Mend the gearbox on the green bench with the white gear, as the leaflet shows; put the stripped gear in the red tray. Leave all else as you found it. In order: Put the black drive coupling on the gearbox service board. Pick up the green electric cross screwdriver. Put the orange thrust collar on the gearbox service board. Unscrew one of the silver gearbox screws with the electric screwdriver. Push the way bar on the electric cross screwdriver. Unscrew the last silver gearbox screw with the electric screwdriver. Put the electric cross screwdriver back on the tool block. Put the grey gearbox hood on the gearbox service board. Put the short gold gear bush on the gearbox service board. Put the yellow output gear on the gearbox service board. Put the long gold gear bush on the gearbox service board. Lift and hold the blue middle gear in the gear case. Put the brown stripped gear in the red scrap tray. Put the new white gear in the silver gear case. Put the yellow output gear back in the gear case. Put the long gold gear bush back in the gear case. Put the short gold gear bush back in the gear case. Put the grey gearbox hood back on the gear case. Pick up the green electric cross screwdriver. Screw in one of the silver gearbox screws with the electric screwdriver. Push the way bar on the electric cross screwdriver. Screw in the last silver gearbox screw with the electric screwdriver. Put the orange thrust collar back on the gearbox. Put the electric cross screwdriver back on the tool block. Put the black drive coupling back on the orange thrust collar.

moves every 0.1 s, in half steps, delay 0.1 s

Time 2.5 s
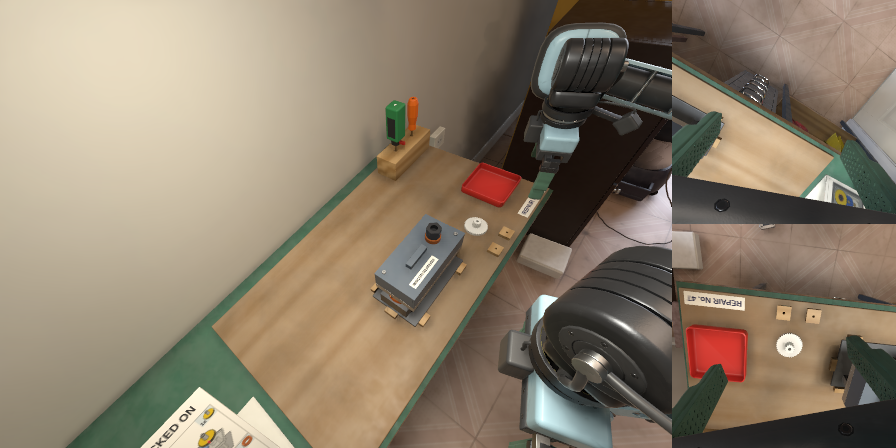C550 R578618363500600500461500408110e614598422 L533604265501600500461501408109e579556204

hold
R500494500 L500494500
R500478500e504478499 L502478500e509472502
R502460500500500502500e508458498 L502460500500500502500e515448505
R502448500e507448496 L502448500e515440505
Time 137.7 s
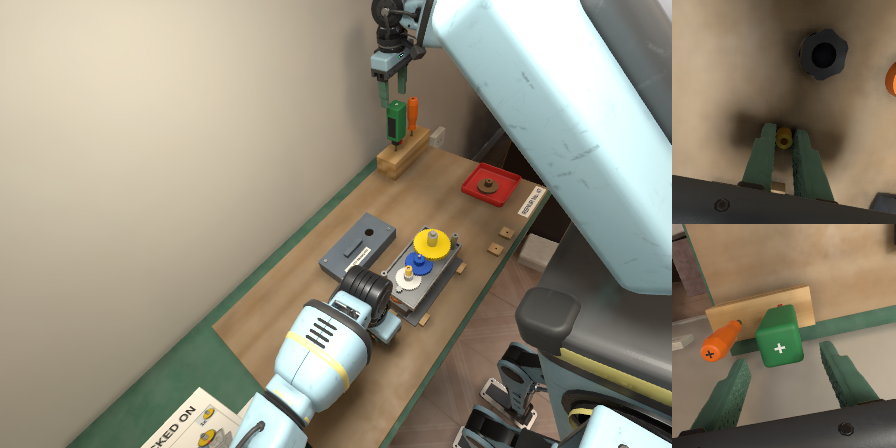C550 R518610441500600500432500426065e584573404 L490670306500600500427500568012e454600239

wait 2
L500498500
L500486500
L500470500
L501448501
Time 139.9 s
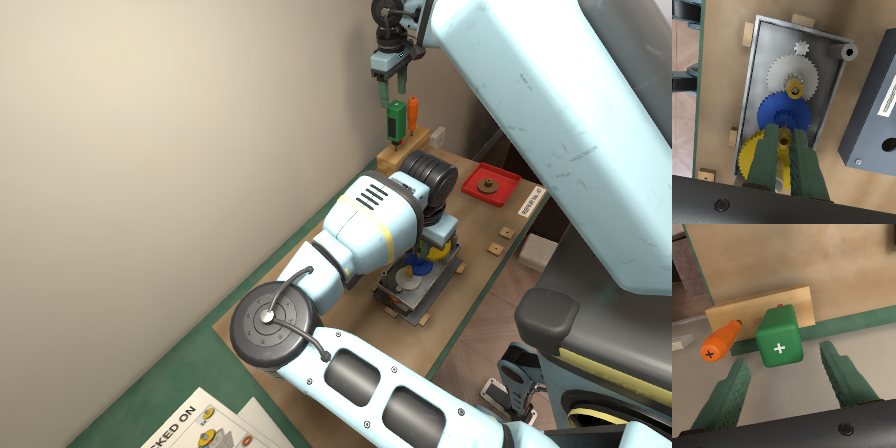C550 R518610441500600500432500426065e584573404 L519640337500600500427500568012e466584281

hold
L499502501
L499506501
L500510500
L500510500
L500510500
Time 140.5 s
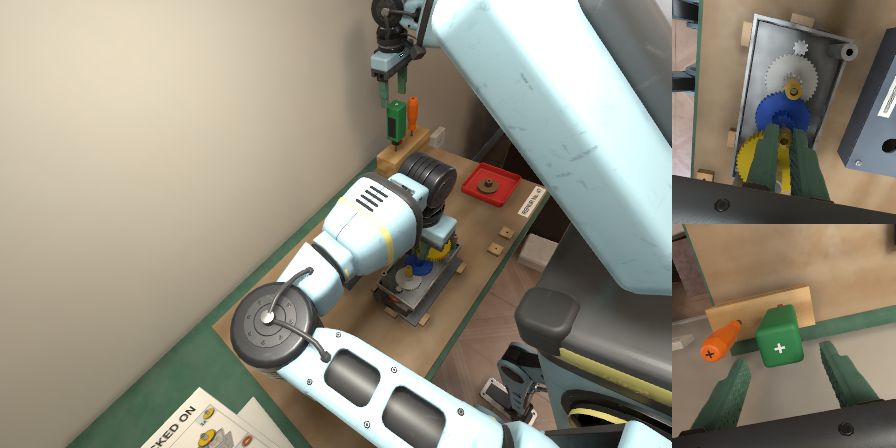C550 R518610441500600500432500426065e584573404 L519641337500600500427500568012e465585281

L500510500
L500512500
L500510500
L500510500
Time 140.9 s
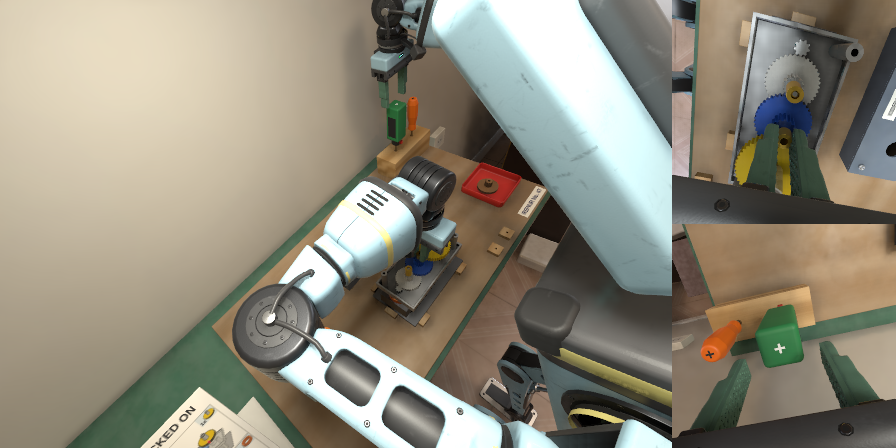C550 R518610441500600500432500426065e584573404 L519643337500600500427500568012e465587281

L500510500
L500508500
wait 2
L500500500
hold
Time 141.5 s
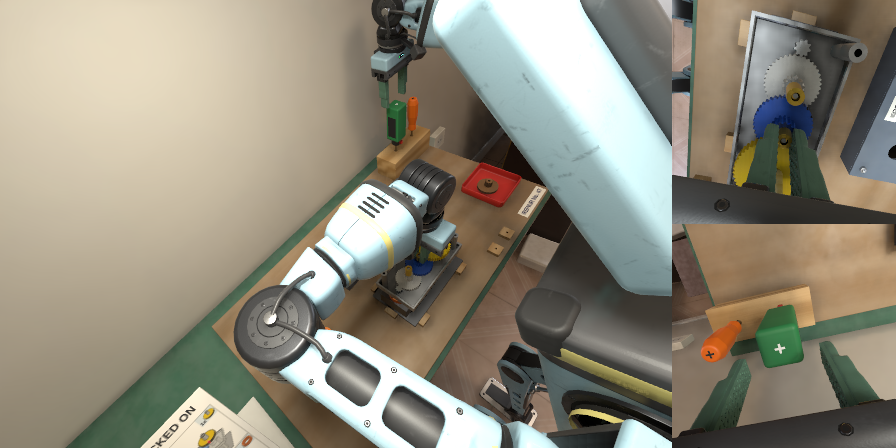C550 R518610441500600500432500426065e584573404 L519644337500600500427500568012e465587281

hold
hold
L500500500500500500520
hold
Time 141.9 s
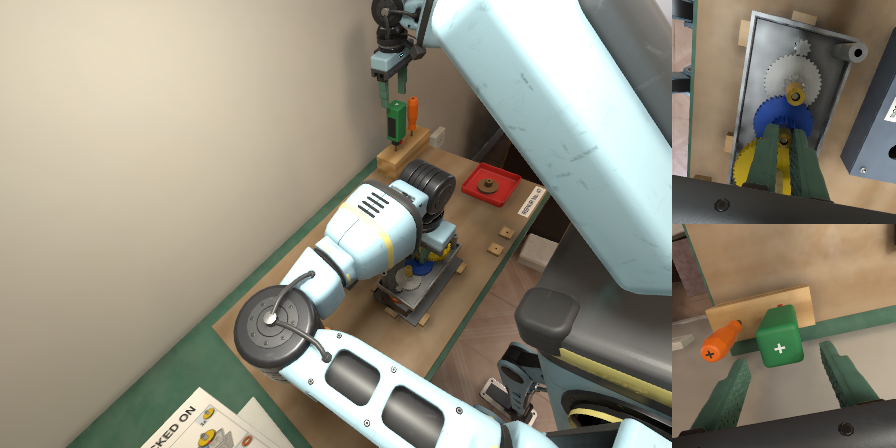C550 R518610441500600500432500426065e584573404 L519644337500600500427500568012e465587281

hold
hold
L500494500
L500478500
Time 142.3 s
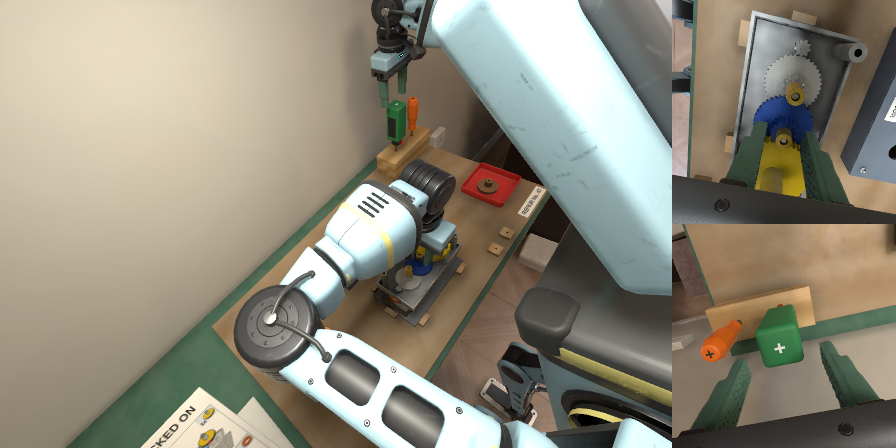C550 R518610441500600500432500426065e584573404 L519644337500600500427500568032e465587281

L496464501500500500540
L486462505500500500540
L471470513500500500540
L447482521500500500540
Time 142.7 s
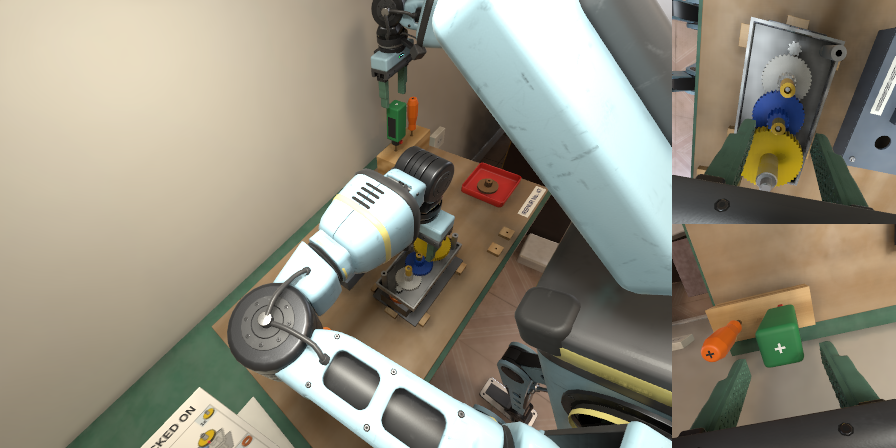C550 R518610441500600500432500426065e584573404 L517637338500600500427500568059e465584280

L429494529500500500540
L418504534500498500529
L413508535e495504491
L412512537e497500494
